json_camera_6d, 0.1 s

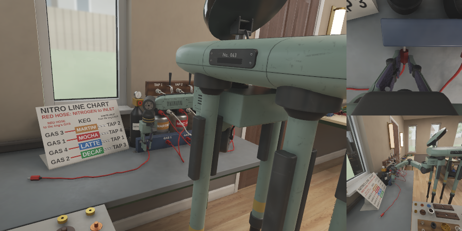R -145 168 1230, -10 93 35, 87 -9 49, 17. Base. Camera 1271, 5 -97 -25
{"arm": {"position": [-0.145, 0.168, 1.230], "rotation": [-0.488, -0.353, 0.798, 0.867, -0.087, 0.491], "gripper": 0.017}, "base": [0.000, 0.000, 0.000]}

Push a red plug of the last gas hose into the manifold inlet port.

{"arm": {"position": [-0.142, 0.169, 1.223], "rotation": [-0.487, -0.360, 0.795, 0.866, -0.086, 0.492], "gripper": 0.000}, "base": [0.000, 0.000, 0.000]}
